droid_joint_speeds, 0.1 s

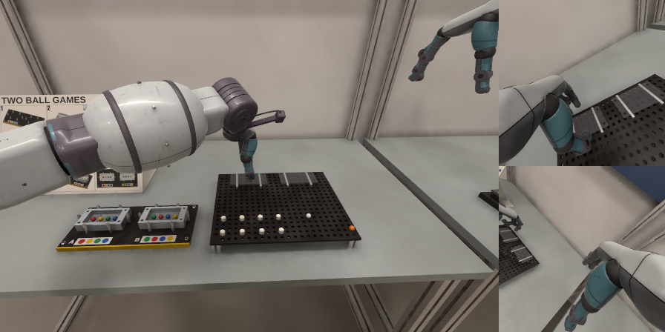R joints 55 89 19 94 89 -90 4, 603 -676 1138, 0 0 -100, 100 0 0, 119, tips 21 -14 152, 30 130 154, 6 130 155. L joints 126 6 -87 83 62 -70 63, 803 -270 881, -7 -8 -99, -94 34 4, 39, tips 22 -17 145, 22 -99 147, 9 -54 93. Torso joints 272. Base. Head -23 31. Camera 263 -36 1244, 79 -34 -52, -39 -92 0

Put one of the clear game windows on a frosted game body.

[0.01, -0.02, 0.01, -0.01, -0.01, -0.02, -0.01, 0.00, 0.000, 0.000, 0.000, 0.000, 0.000, 0.000, 0.000, 0.000, 0.000, -0.03, -0.02, -0.01, -0.02, -0.03, 0.01, 0.00, 0.67, 0.000, 0.000, 0.000, 0.000, 0.000, 0.000, 0.000, 0.000, 0.000, 0.000, 0.000, 0.000, 0.00, 0.00, 0.00]
